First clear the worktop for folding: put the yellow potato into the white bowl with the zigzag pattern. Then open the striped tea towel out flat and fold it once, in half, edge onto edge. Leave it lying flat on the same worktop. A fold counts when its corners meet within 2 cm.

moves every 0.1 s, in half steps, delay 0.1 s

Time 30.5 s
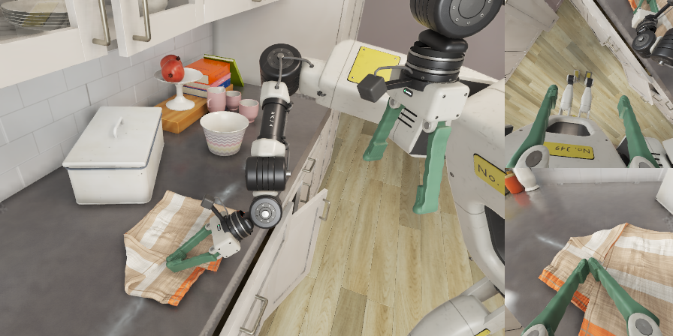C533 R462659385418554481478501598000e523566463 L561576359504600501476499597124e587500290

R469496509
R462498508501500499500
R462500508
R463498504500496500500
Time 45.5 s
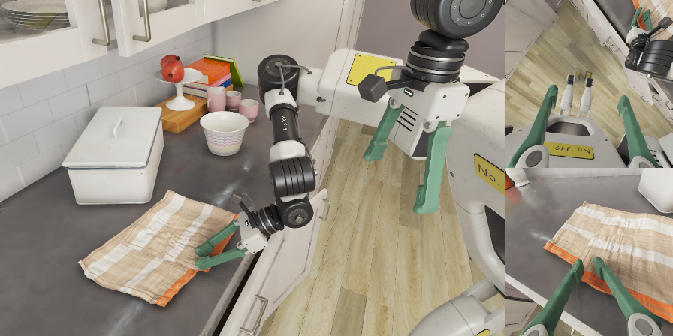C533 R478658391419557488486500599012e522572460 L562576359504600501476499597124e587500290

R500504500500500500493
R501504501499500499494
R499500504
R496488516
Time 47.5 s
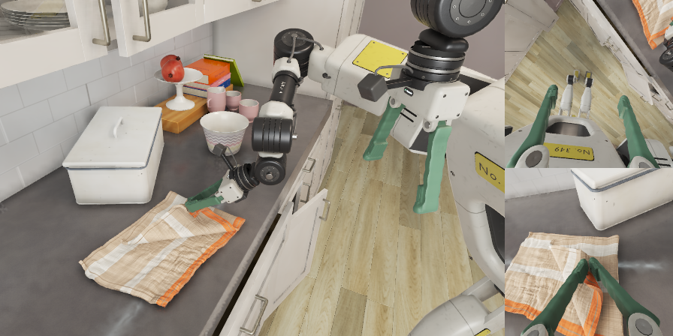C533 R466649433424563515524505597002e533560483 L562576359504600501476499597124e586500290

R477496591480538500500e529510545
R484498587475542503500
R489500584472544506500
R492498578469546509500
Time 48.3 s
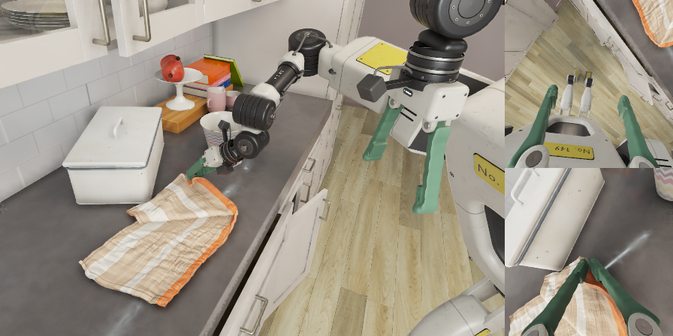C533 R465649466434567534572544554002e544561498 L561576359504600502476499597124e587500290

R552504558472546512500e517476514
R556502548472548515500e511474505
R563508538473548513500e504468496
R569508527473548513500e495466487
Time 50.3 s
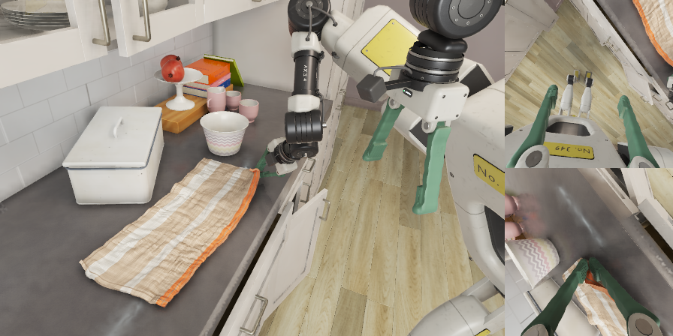C533 R518656482466579551537561430002e540535481 L561576359504600501476499597124e587500290

hold
R500500500499502499500
hold
hold
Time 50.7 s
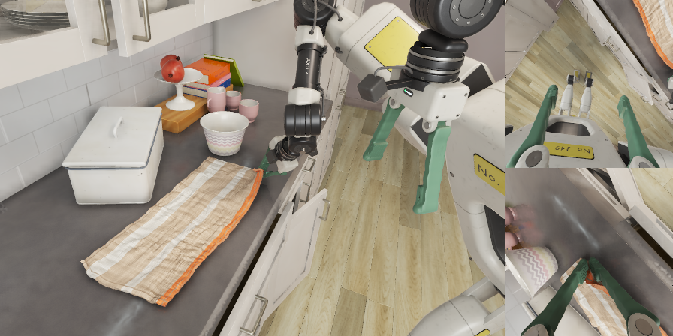C533 R518656482467580551536560429002e542533482 L561576359504600501476499597124e587500290

hold
R501500499500500500522
hold
R500500500
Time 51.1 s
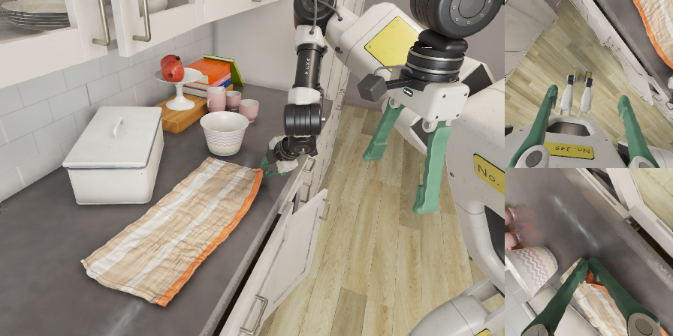C533 R518656482467580551536560429009e542533482 L561576359504600501476500597124e587500290

hold
hold
hold
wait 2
R514500514500498500500
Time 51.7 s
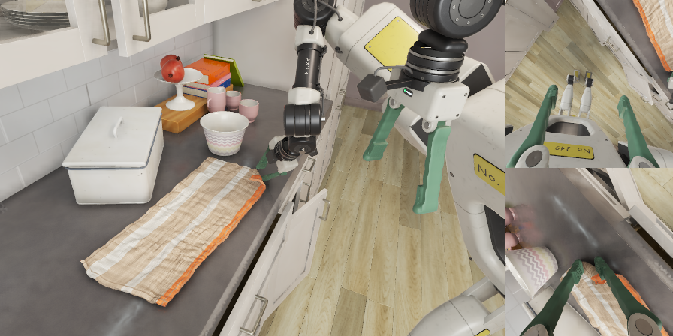C533 R518656482467580551536560429024e542533482 L561576359504600501476500597124e587500290

R528498529
R535496536500496500500e533496537
R536494535503492497500e529482522
R525490523508482488500e518480504
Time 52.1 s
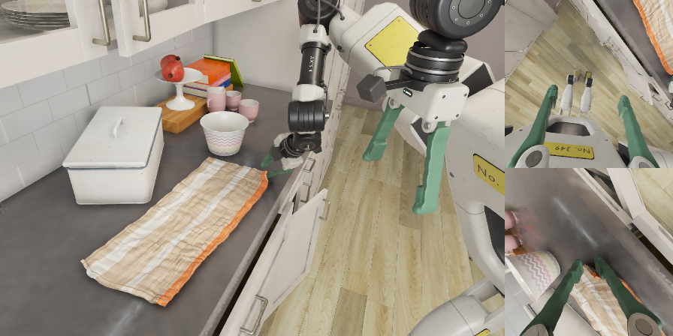C533 R524656488466580550538560430024e548532489 L561576359504600501476499597124e587500290

R512484511515470481500e511484500
R503480506519462477500e508488500
R502482504519462474500
R502486504515470481500
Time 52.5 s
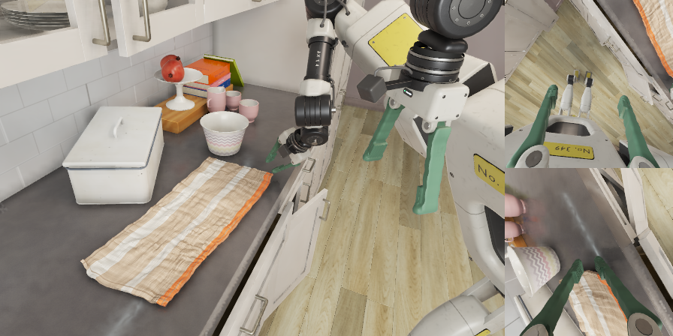C533 R527652490466579551561560448024e550529490 L561576359504600501476499597124e587500290

R501492501510480487500
R499494499507486490500e497486483
R497496500507486493500e489472465
R499496499507486493500e479452430
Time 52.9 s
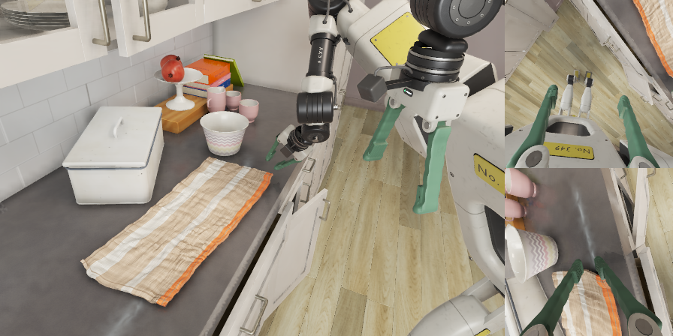C533 R527650491465578552574556464024e550526486 L561576359504600501476500597124e587500290

R499494499507486490500e474438397
R496492496511478486500
R490492493515466478500e503498500
R487496493518460473500e512522545
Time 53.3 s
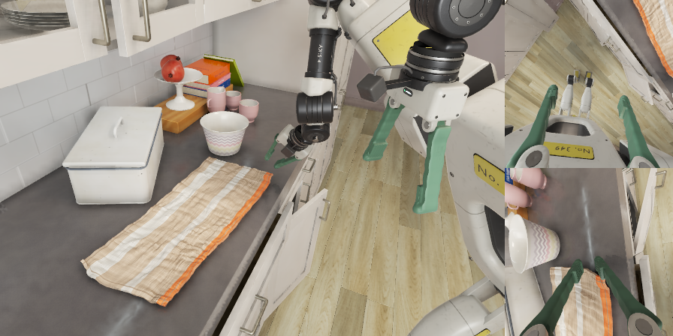C533 R526649490465577552583552479024e546518474 L561576359504600501476499597124e587500290

R483498495519458474500e510530554
R481496493519458474500e507530542
R483494492519456474500
R484494490519456474500
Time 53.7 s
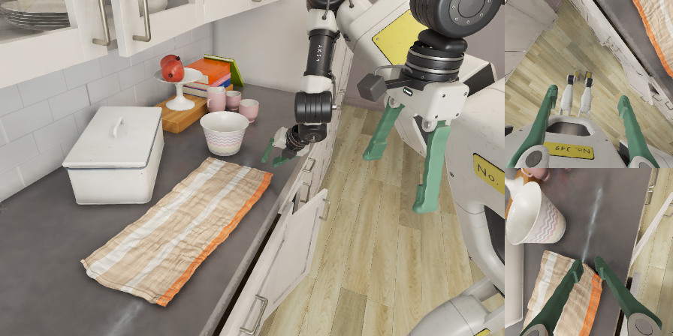C533 R522648488464578552593534513024e548524483 L561576359504600501476500597124e587500290

R484494490521458475500
R483496492521460475500
R484496493518460476500
R487496493515466478500e505506513
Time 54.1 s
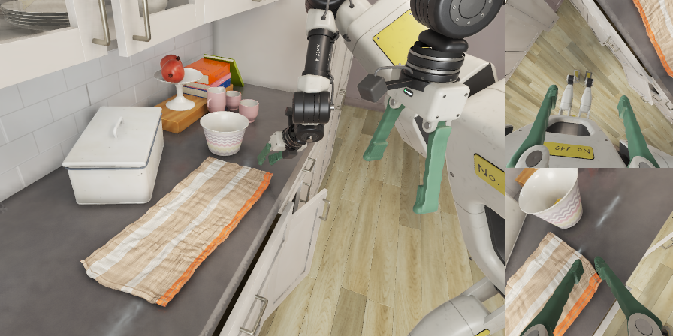C533 R519647487462577552588513545024e548523481 L561576359504600501476500597124e587500290

R491496495512474484500e503518520
R496500496508484491500e499516516
hold
hold
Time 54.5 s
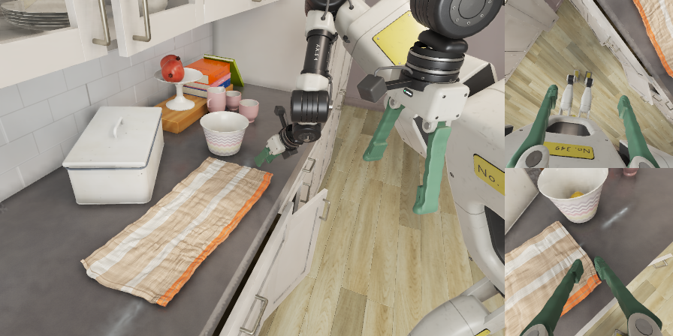C533 R517647486462577552580500560024e548526484 L561576359504600501476500597124e587500290

hold
R504516487503502503507
R507534476506502506500
R505544474507500504500
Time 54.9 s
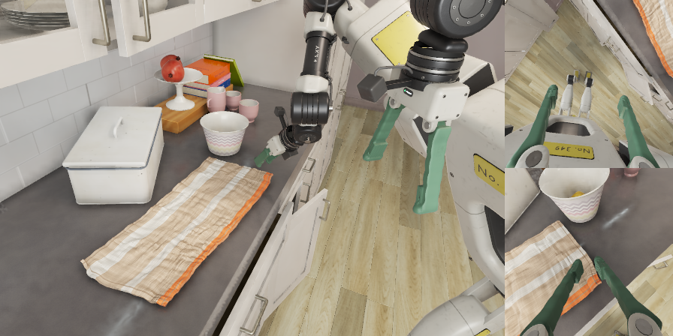C533 R518649484461575553581500559025e540529475 L562576359503600501476500597124e587500290

R501544484
R500540494
R503534500
R501520501
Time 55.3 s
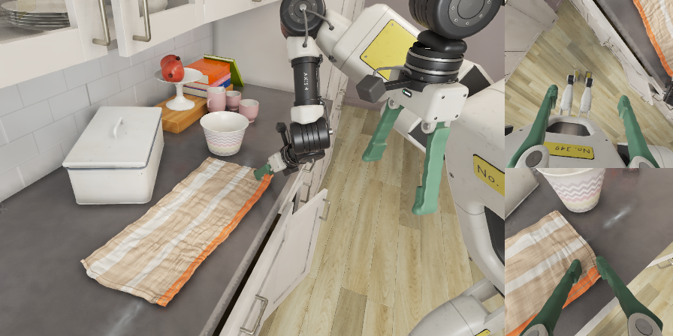C533 R518658481460573555580500559031e531537466 L561576359504600501476500597124e587500290

hold
hold
hold
R500504500499500501490
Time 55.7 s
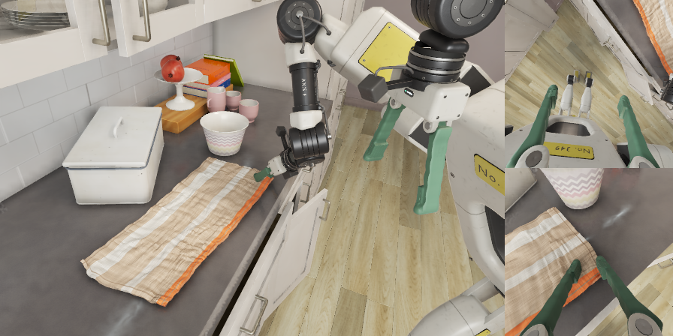C533 R518659481460573555580500559031e531538466 L561576359504600501476499597124e587500290

R499502499499500501490
R497502500499500501490
R496502499499500501490
R497502500499500499490e504504510
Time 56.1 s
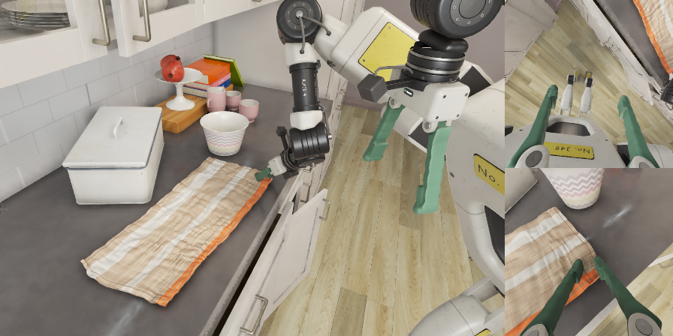C533 R518659481459573555580501559021e531538465 L561576359504600501476499597124e587500290

R497502500499500499490e506508520
R496500499500500500493e505512524
R494498497500500500494e505510518
R487486493e509492511
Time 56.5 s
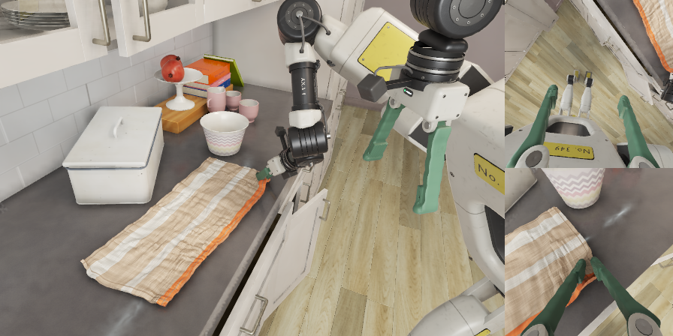C533 R517659481460574554580500559002e532540470 L561576359504600501476500597124e587500290

R477472486
R476468485
R478472485
R487484493
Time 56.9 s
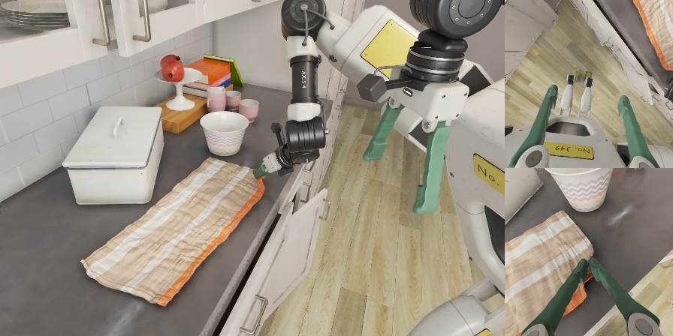C533 R513654478460574554580500559002e534534470 L561576359504600501476499597124e587500290

hold
R500502500
hold
hold
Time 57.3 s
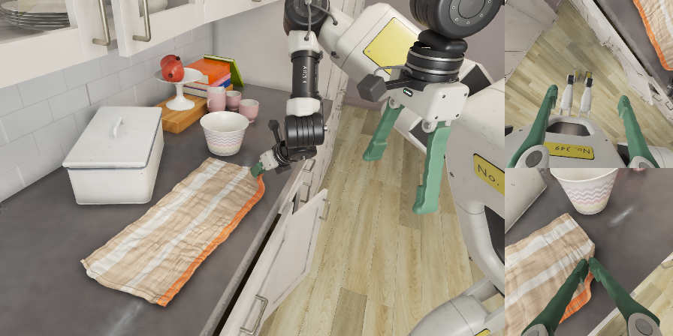C533 R512653477460574554580500559002e534534470 L561576359504600501476500597124e587500290

R476496488501492501500
R449492476503484503500
R427488466504478504500
R416488461504474504500
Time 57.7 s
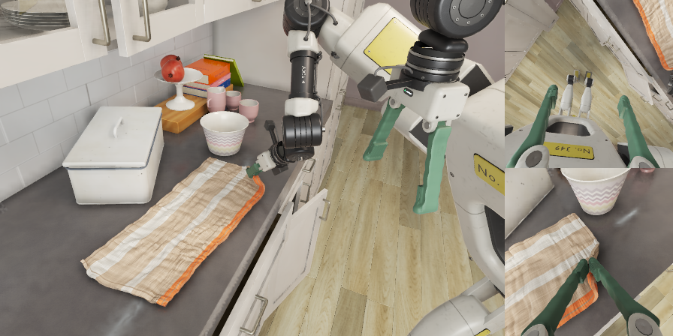C533 R505652474455572552576500565002e534533468 L561576359504600501476500597124e587500290

R411488457504472504500
R411486457504470504500e505520530
R411488457509466503500e502526532
R413492455511464500500e501528528
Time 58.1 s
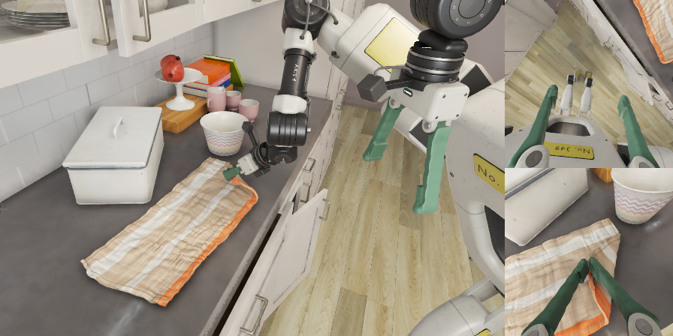C533 R486649464443569544560499580002e534536471 L561576359504600501476499597124e587500290

R413494450514462500500e498534526
R417494448517460497500e498542528
R424496444521456495500e495540520
R434498439525454494500e489538506
